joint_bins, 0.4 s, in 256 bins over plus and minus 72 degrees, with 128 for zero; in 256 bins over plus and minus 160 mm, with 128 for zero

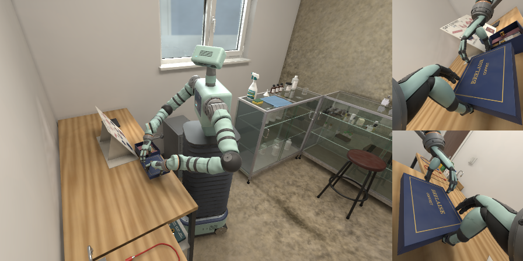R joints 48 13 -60 84 58 -42 18, 419 160 84, 3 36 -93, 44 83 33, 61, tips 11 2 104, 18 75 105, 4 75 105. L joints -1 75 -32 122 29 -20 53, 376 280 85, 25 -26 -93, -87 36 -33, 62, tips 11 -1 104, 17 -75 105, 3 -76 105. Torso joints 349. Base. Camera 345 1128 864, -20 -83 -51, -98 20 5

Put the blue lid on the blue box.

129 144 130 141 142 126 123 146 129 129 129 128 128 128 128 128 128 138 117 125 139 128 101 141 148 129 126 128 128 128 128 128 128 128 127 128 128 128
